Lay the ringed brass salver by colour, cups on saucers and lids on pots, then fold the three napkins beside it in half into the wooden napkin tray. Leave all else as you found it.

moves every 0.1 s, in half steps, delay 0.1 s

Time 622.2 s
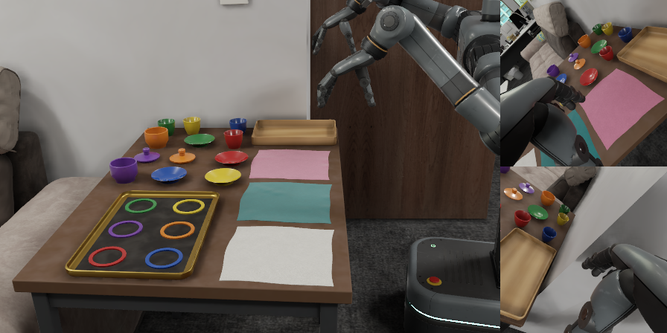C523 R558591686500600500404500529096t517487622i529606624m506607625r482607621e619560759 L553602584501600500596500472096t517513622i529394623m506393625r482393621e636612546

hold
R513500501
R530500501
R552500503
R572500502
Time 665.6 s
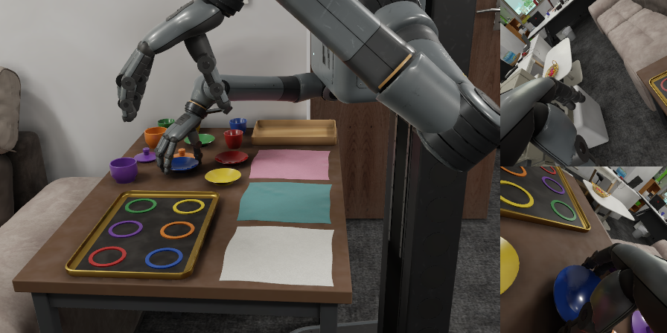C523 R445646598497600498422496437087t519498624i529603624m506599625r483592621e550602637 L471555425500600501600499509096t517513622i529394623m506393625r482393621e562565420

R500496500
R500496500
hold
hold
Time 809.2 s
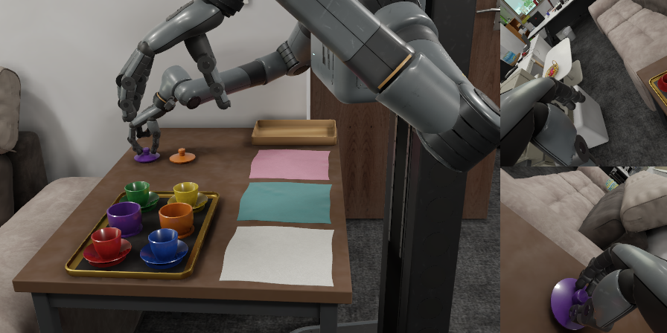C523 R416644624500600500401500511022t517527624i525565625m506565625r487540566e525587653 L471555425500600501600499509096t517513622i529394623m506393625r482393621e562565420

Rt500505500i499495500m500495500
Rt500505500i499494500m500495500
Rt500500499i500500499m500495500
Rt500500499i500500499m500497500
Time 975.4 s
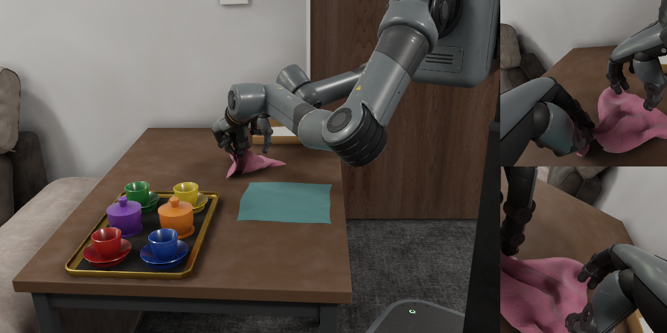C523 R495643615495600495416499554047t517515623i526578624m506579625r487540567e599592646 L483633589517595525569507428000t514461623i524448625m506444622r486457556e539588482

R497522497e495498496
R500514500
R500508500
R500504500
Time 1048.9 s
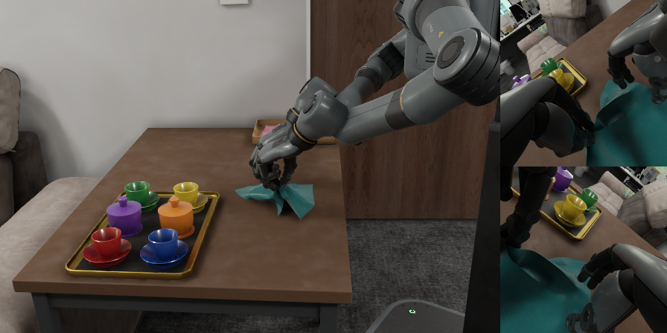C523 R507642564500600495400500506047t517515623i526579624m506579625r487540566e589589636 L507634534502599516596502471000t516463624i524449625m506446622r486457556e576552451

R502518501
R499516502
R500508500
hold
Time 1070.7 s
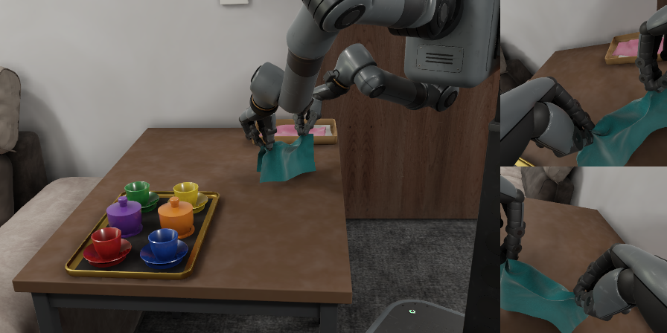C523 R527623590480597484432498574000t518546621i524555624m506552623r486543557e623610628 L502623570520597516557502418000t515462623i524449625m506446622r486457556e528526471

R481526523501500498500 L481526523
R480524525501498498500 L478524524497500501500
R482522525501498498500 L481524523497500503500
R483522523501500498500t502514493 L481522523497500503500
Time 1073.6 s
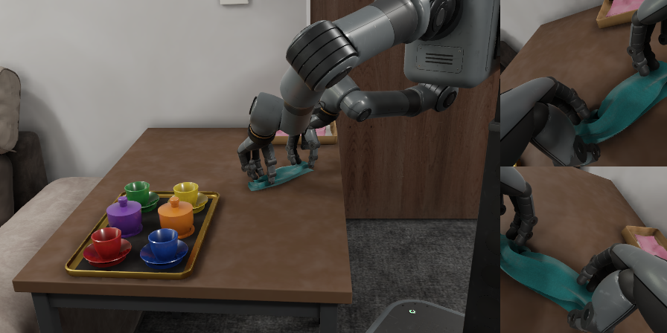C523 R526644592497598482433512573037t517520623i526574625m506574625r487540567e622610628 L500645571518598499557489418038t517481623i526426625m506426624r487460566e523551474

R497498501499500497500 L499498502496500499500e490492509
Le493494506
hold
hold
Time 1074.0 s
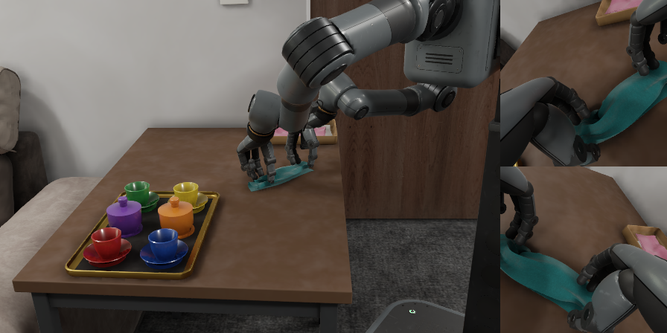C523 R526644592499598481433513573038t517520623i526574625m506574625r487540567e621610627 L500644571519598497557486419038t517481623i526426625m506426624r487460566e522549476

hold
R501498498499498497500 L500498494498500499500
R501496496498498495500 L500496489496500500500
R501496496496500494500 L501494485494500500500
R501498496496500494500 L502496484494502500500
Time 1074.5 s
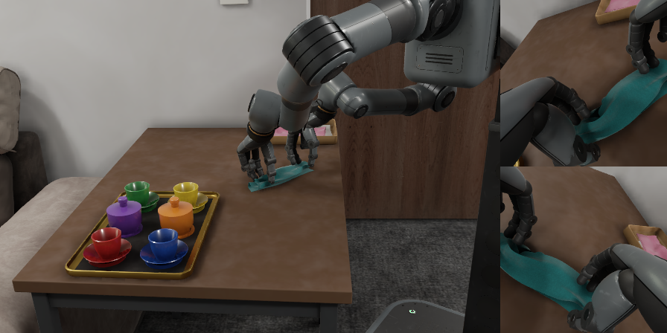C523 R526644592501598480433515572038t517520623i526574625m506574625r487540567e621610627 L500644570519598495557485419038t517481623i526426625m506426624r487460567e522548475

R501502498 L502500488494502500500
R500504500499500497500 L502504494
L501504498
hold
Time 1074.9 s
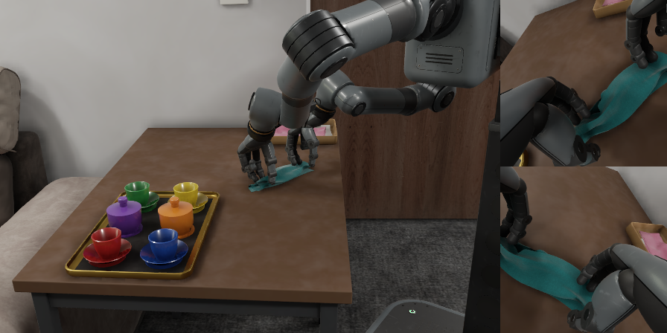C523 R527644591504597478433519572038t517520623i526574625m506574625r487540567e620609626 L500644567519598491556482419038t517481623i526426625m506426624r487460567e522547475

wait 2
R500502500
Lm500501500
R500504500 L500502500
R500504500
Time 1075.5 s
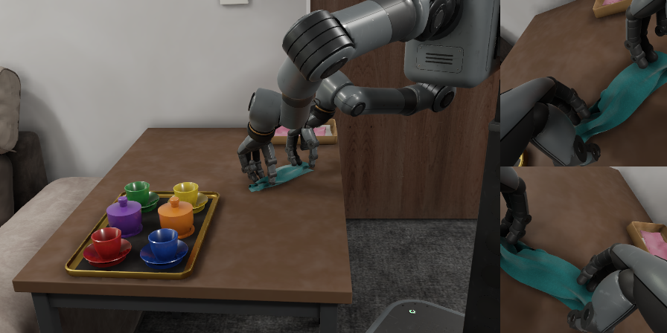C523 R527644591504597478433519572038t517520623i526574625m506574625r487540567e620609626 L500644567519598491556482419038t517481623i526426625m506426624r487460567e522547475

R500504500
hold
R500502500
R500504500
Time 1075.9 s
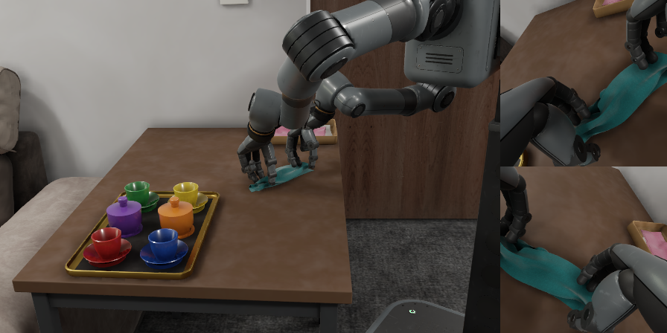C523 R527645591504597478433519572038t517520623i526574625m506574625r487540567e620610626 L500644567519598491556482419038t517481623i526426625m506427624r487460567e522547475

R499504502 L499502502
R497504503 L497502503m500499500
R495504509 L493502506m500499501
R491502512 L492502510
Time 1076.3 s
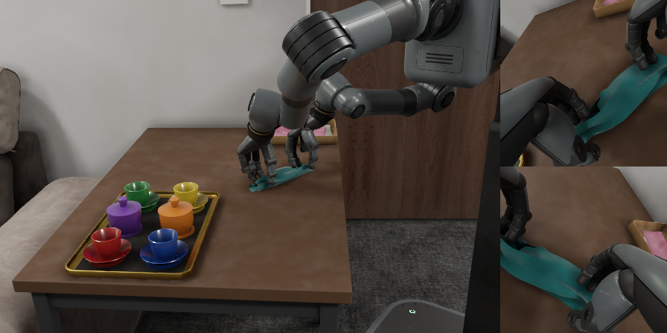C523 R526646592504597478433519572037t517520623i526574625m506572624r487540567e620609626 L500644567519598491556482419038t517481623i526426625m506426624r487460567e521548476

R490502515m500502501 L488500515
R487502518m500503501 L485500518
R485502522 L482502519m500501499
R484502524m500504501 L481502521
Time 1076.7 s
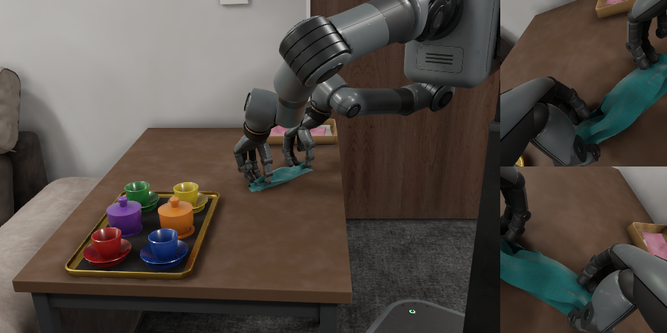C523 R524646595504597478433519572037t517520623i526574625m506572624r487540567e619609627 L497645570520598491556481419038t517481623i526426625m506426625r487460567e520549477

R484502524 L479500522
R482502525m500504501 L480500525
R481502527m500504501 L478502524
R482502525 L478504524
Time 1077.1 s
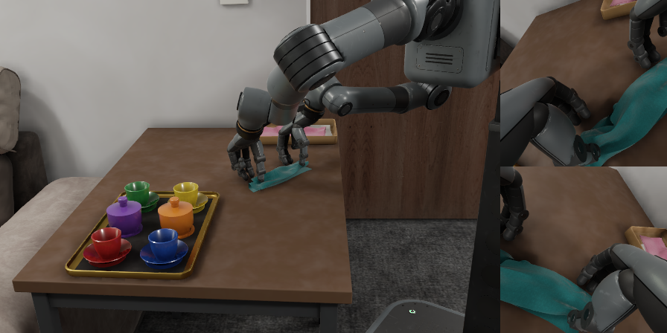C523 R520646600504597478433519572038t517520623i526574625m506573624r487540567e617608629 L493645575520598491556481419038t517481623i526426625m506427624r487460567e518553481

R482502525 L480504525
R482502525 L479502522
R483502528 L478502524
R483502528 L480502525
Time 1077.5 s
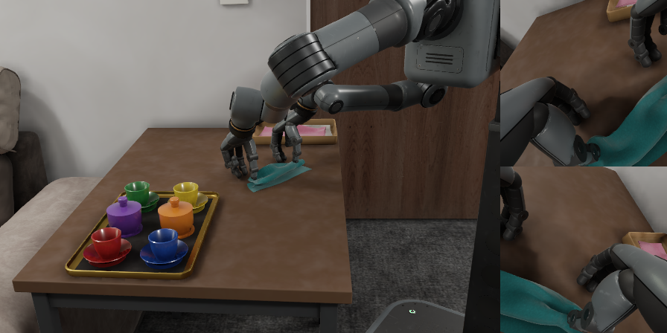C523 R516647605504597478433519572037t517520623i526574625m506573624r487540567e615607630 L488646580520598491556481419038t517481623i526426625m506427624r487460567e515557485

R481502527m500504502 L480502525
R482502525 L479502522
R483502523m500505502 L479502522
R484504524 L481504523
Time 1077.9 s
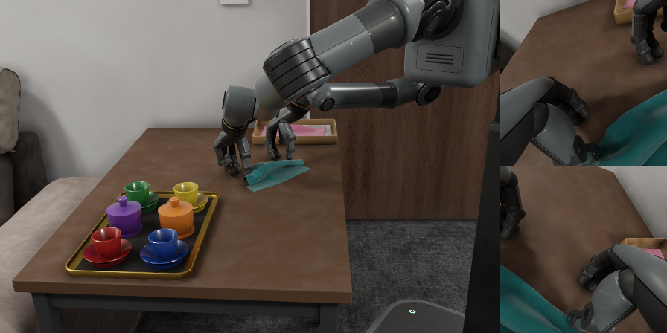C523 R512647611504597478433519572037t517520623i526574625m506572624r487540567e613606632 L484646585520598491556481419038t517481623i526426625m506427624r487460567e513560490

R485502522 L484502520
R488502519m500507502 L485502516m500498501
R491504514 L489502511
R495504509 L493502508
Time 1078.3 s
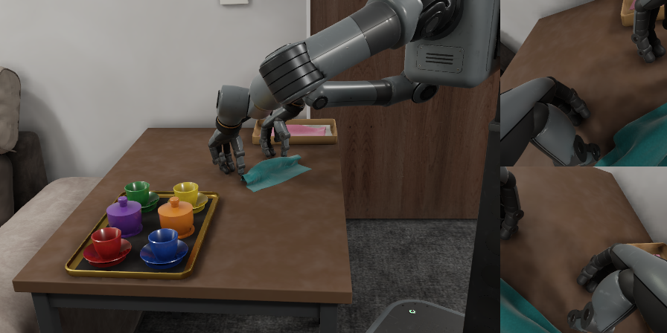C523 R509646615504597478433519572037t517520623i526574625m506572625r487540567e611604633 L480647589520598491556481419037t517481623i526426625m506428624r487460567e512562494

R496502505 Lm500497501
Rm500508501 Lm500496501
R499504502
Lm500495501
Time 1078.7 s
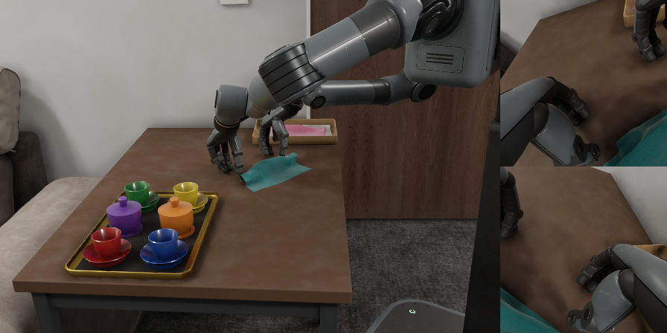C523 R508646617504597478433519572037t517520623i526574625m506573625r487540567e610604634 L479647590519598491556481419037t517481623i526426625m506428624r487460567e511562495

Lm500495502
Rm500506502 Lm500495502
Lm500495502
R499498502 L499498502m500494502
R499486502e495494513 L499486502
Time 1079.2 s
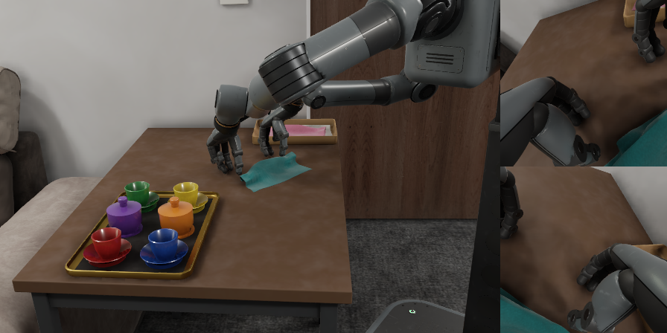C523 R509646616504597478433519572038t517520623i526574625m506574624r487540567e610604634 L479646590519598491556482419037t517481623i526426625m506428624r487460567e511562494

R500472500e491488524 L499472502
R499460497500498500500m500497499e489484530 L499460502m500501499
R505458491m500495499e489482530 L507458494m500503499
R514460480m500495499e491484529 L513462482m500504499
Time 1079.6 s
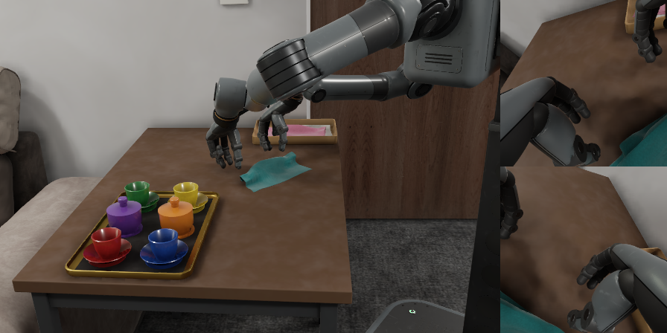C523 R508641617504598478433519572041t517520623i526574625m506579626r487540567e608602638 L479641590520598491556481419040t517481623i526426625m506422626r487460567e511559493

R523470468502500501500m500497499e494486528 L525472469502500501500
R531480452504498500500e494484528 L533480457501500503500
R538488444504498500500e496490516 L541490447501502503500
R545494438504498500500e503502497 L545494442500502504500
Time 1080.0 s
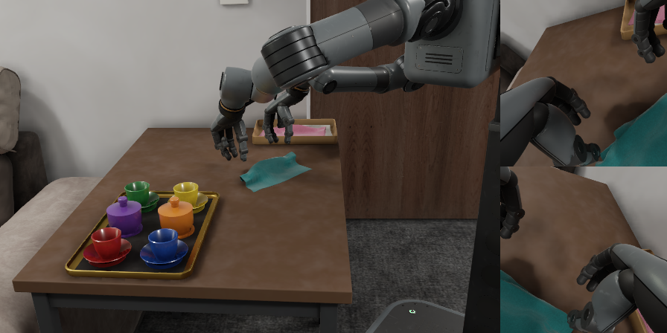C523 R513635610504598480433517572038t517520623i526574625m506574625r487540567e607599644 L484635584518598491556483419038t517481623i526426625m506426625r487460567e513552486

R545502438504498500500e506512483 L546500440
R542508441504498500500e507514477 L545508444501502503500
R534518449e508512479 L537520452501502503500
R526528461503498499500 L529530464
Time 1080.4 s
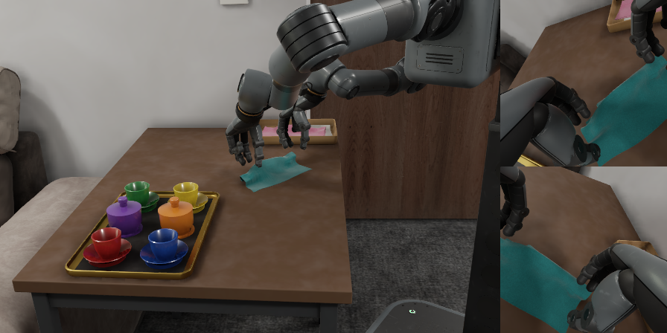C523 R523635597504599484432514571038t517520623i526574625m506574624r487540567e608600642 L494634571515599492556485418038t517481623i526426625m506426625r487460567e520543476

R518536475 L519536477500500500500
R509538488 L509538488
R504534495 L504534495
R501530498 L501528498
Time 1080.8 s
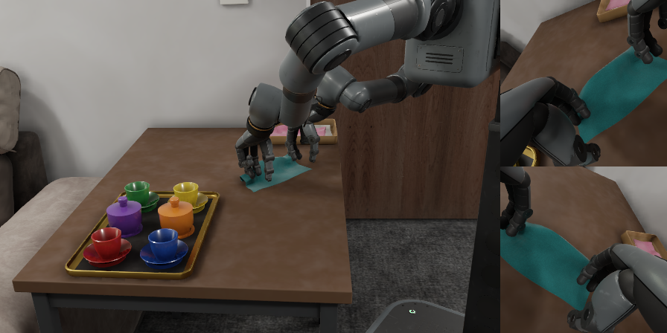C523 R527642591505599486431514571038t517520623i526574625m506574624r487540567e610602639 L498642565514599493555486418038t517481623i526426625m506426625r487460567e523544474

R500518500 L500520500
hold
hold
hold
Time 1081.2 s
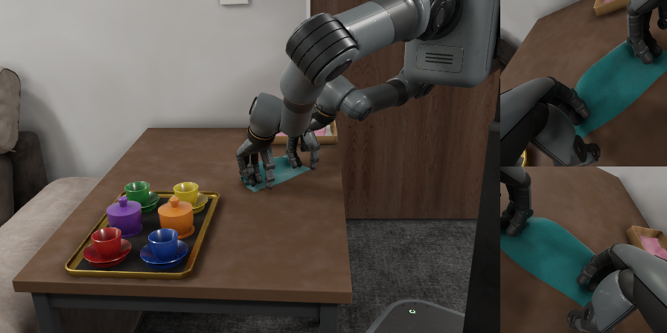C523 R527646591505599485431514571038t517520623i526574625m506574624r487540567e611603639 L498646565514599493555486418038t517481623i526426625m506426625r487460567e523548474

R499502502
R500504500 L500502500m500500499
R500504500 L500504500
R500504500
R500506500
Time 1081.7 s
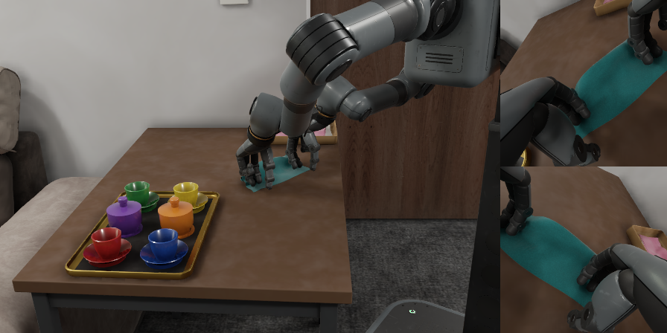C523 R527646591505599485431514571038t517520623i526574625m506574624r487540567e611603639 L498646565514599493555486418038t517481623i526426625m506426624r487460567e523548474

hold
R500506500 L501504498m500500501
R501504498
R503504497m500501501 L503502497
R507504494 L505502493
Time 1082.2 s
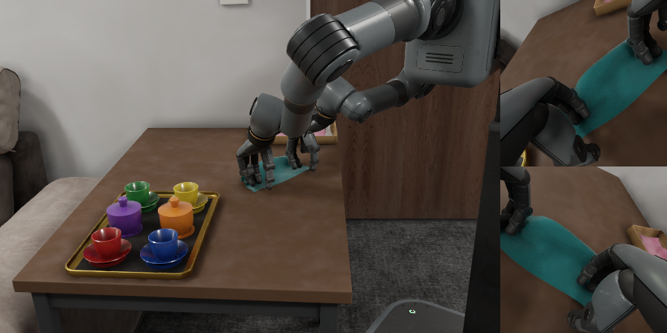C523 R527647591504599486431513571037t517520623i526574625m506573624r487540567e611603639 L498646565514599493556486418038t517481623i526426625m506426625r487460567e523548474

R508504490 L508502490
R511504487m500501501 L511502487
R513504483 L509502486
R513504482 L512500485
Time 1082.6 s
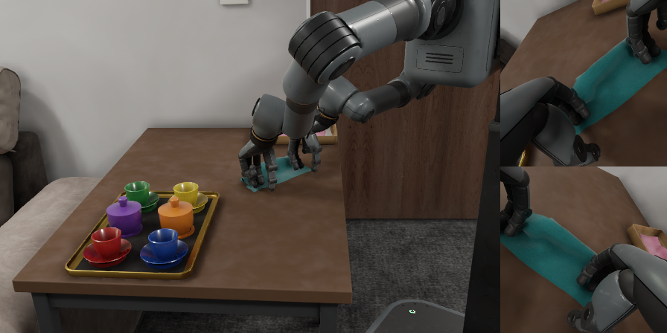C523 R528647589504599486431513571038t517520623i526574625m506574624r487540567e612603638 L500646563514599493556486418038t517481623i526426625m506427625r487460567e524547473

R515504482m500500501 L513502483
R515504482 L513502483
R513504483m500499501 L512502485
R512504485 L509504486
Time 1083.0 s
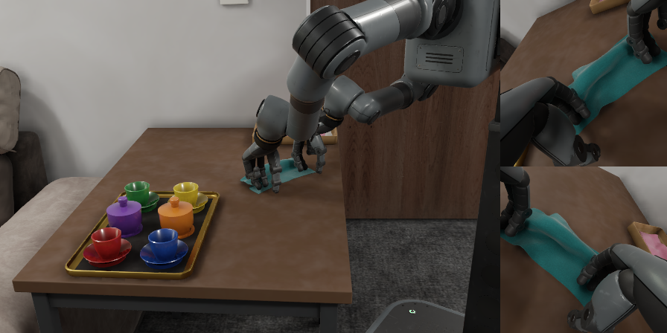C523 R531647586504599486431513571039t517520623i526574625m506576625r487540567e613604636 L502646560514599493556486418038t517481623i526426625m506425625r487460567e526544471

R512504485m500497500 L509504488
R509504488m500496500 L508502490m500502499
R507504492m500495500 L507502492
R504504495
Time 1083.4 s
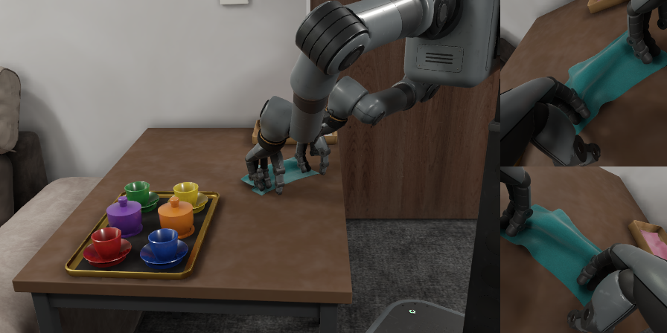C523 R533646584504599486431513571039t517520623i526574625m506576625r487540567e613605635 L504646558514599493556486418039t517481623i526426625m506425625r487460567e527543470

L501502498m500502500
hold
Rm500498499
L501500498
R503496499 L501494498
R503486499 L500486500m500501501
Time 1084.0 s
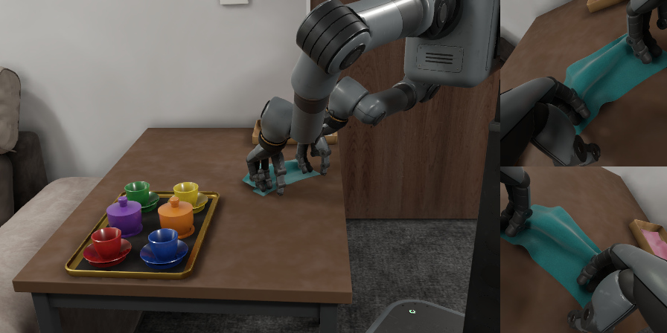C523 R533647583504599486431513571037t517520623i526574625m506572625r487540567e613605635 L505646557514599493556486418038t517481623i526426625m506427624r487460567e527542470

R499478502m500501500 L499476504m500500501
R497474503502500501500m500502500 L498474506501502503500m500499500
R490476509506500502500 L493476512504502506500
R484482513509500505500 L486482520508502507500
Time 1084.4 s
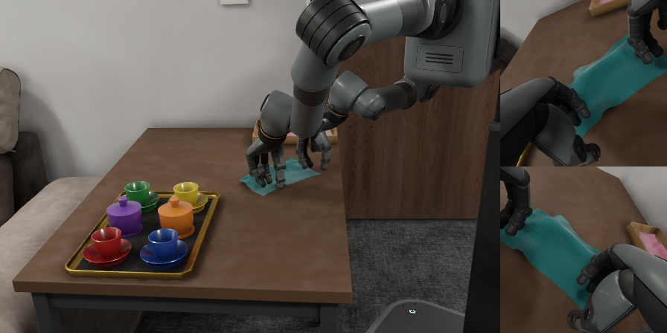C523 R533643583504599486431513571037t517520623i526574625m506573624r487540567e613605635 L504642558513599493555486418037t517481623i526426625m506427625r487460567e527538470

R483490517511498506500 L481492523510504508500
R480498518511498506500 L480498525509504510500
R483504517509498505500 L484504524509502510500
R487508512506498507500 L487508518508502507500
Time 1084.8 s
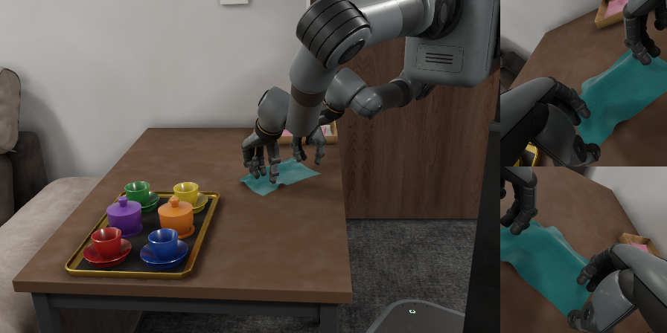C523 R529640587500600493430505571038t517520623i526574625m506574624r487540567e610603636 L500640563507600499554495416038t517481623i526426625m506427624r487460567e527541470

R493508508505500504500 L491508512505502504500
R498508506504500501500 L496506505
R499504502 L499504502502500501500
hold
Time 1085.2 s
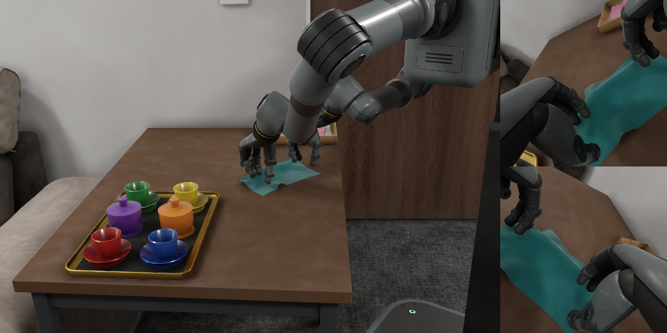C523 R527642589498600497429500571038t517520623i526574625m506574624r487540567e610603637 L498641566503600503553500415038t517481623i526426625m506427624r487460567e527546470

R500500500
hold
R500502500
R501506498501500503500 L503506499502500501500
R502512494502500505500 L506512496
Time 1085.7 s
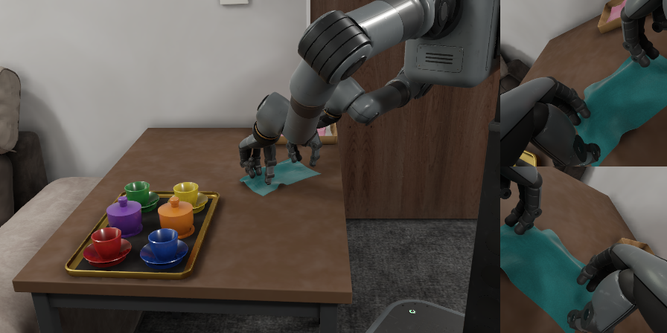C523 R527642589497600497429500571038t517520623i526574625m506574624r487540567e610603637 L498642566503600503553501415038t517481623i526426625m506427624r487460567e528546470

R504516495502500505500e499500504 L506516496503500503500
R501518496503500503500 L503518497
R500518500 L503518499
R500514500 L500514500
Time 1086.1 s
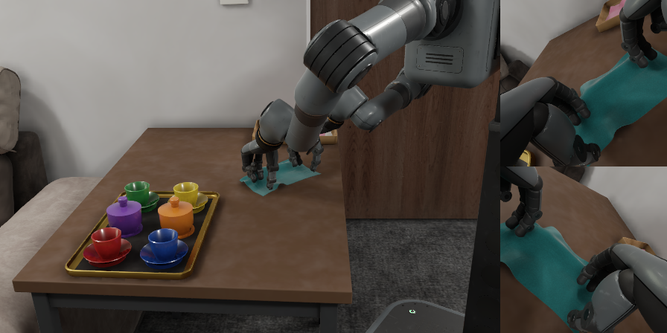C523 R527645588494600499429496570038t517520623i526574625m506574624r487540567e610603637 L499645565502600505553503415038t517481623i526426625m506427624r487460567e530550468

hold
hold
hold
R500502500 L500500500
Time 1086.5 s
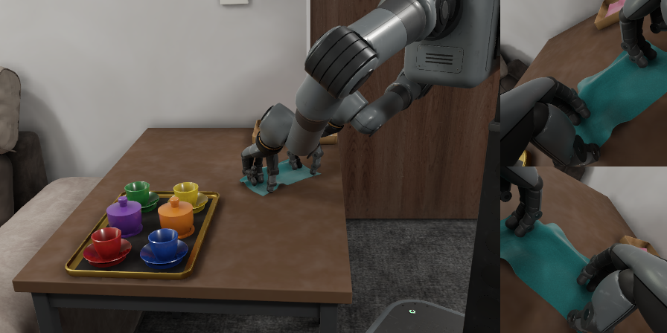C523 R527647588494600499429496570038t517520623i526574625m506574624r487540567e610603637 L499647565502600505553503415038t517481623i526426625m506427624r487460567e530552468

R500504500 L500502500
R500506500 L500504500
R500506500 L500506500
hold
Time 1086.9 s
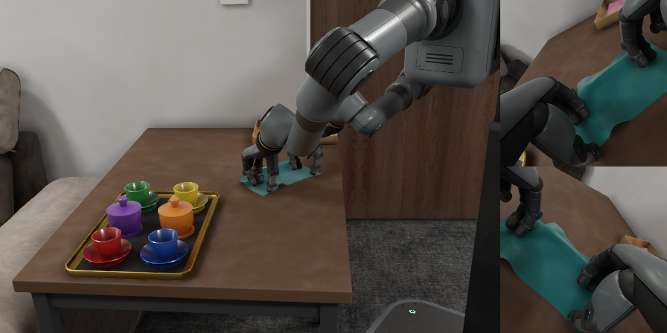C523 R527648588494600499429496570038t516520623i526574625m506574624r487540567e610603637 L499647565502600505553504415038t517481623i526426625m506427624r487460567e530553468

L500506500t500499500
Rt501500501
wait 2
R500506500501500498500 L498506499500498500500
R499506502498500495500 L497506501497498497500
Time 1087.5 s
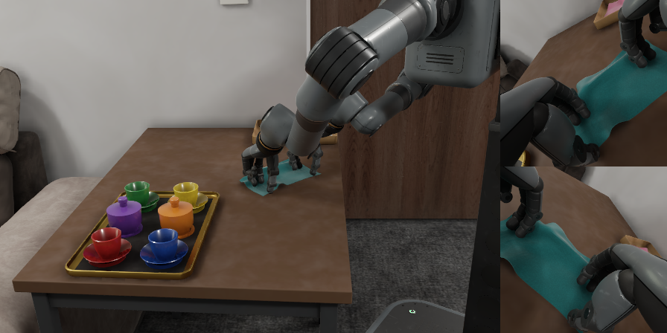C523 R527647588494600499429497570037t516520624i526574625m506574624r487540567e610603637 L499647565502600505553503415038t516481623i526426625m506427624r487460567e530553469

Rt501499500
Rt501498500 Lt501499501
R500504500 L501504498
hold
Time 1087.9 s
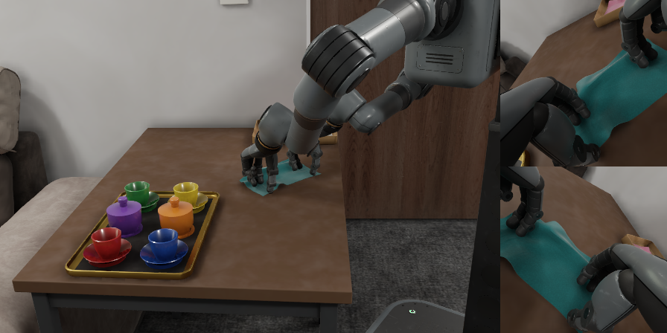C523 R527648588496600498429499570037t517520624i526574625m506574624r487540567e610603637 L499647565503600503554501416038t517481624i526426625m506427624r487460567e529552469

L500504500
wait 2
Rm500501501 L500504500498500499500t501499499
L500506500495500496500
Rt501498500
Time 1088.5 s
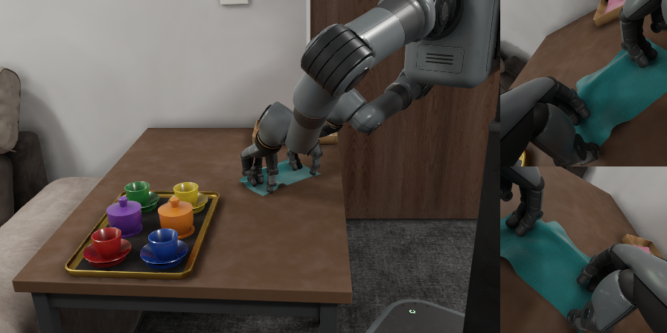C523 R527648588496600498429499570037t517520624i526574625m506574624r487540567e610603637 L499647565504600502553500415037t517480624i526426625m506426624r487460567e528552470

L500504500
L500504500498500499500t499501500m500499501
Rt500499500m500501501
Lm500498501
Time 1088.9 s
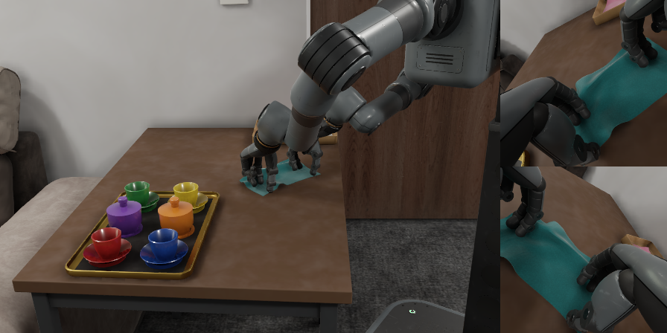C523 R527648588496600498429499570038t518519624i526574625m506574624r487540567e610603637 L499647565505600501553498415036t517480623i526427624m506427624r487460567e527551470

R500506500
hold
Rt499500500
R500504500
Rt499505500i500495500m500495500 L501504498t500495500i500504500m500504501
R500506500496500499500 L501506496503500499500
R503506499t500505500i500495500 L504506495i500505500
R504506495t500505500i500495500m500495500 L505506493t500496500i500504500m500502500
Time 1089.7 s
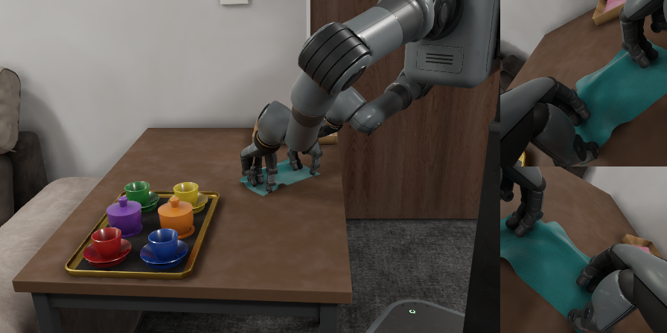C523 R527648588496600498429499570033t516522624i526570625m506571624r487540567e610603637 L499647565504600502553499415032t517477623i526429625m506428625r487460567e528551470

R505506493t500504500i500495500m500501500 L505506491i500504500m500501499
R505504493t500504500i500495500m500501500 L507506492t500497500i500504500
R507504494t501504500i499495500 L507506492t500497500i500504500m500501500
R504506495t500504500i499495500 L505504491t500497500i500504500m500500501
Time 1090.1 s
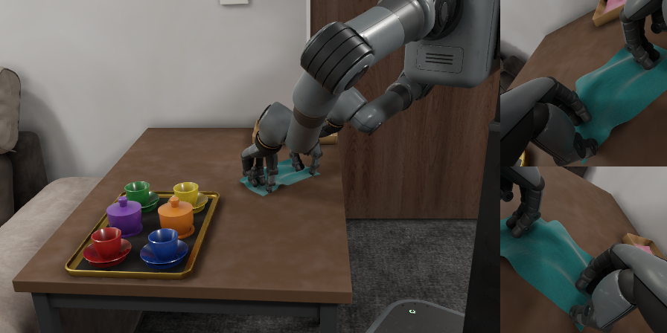C523 R528648588496600497429499570024t516527624i525565625m506571624r487540567e610603636 L500647565504600502553500415026t517473623i525434625m506427624r487460567e528551469

R504504495t500504500i499494500m500501501 L505504491t500497500i500505500
R505504493t500504500i499494500 L507506492t500497500i500505500m500501500
R505506493t500504500i499494499 L507508492t500497500i500505500
R505506493t500504500i499493499 L505506491t500497500i500505500m500502499
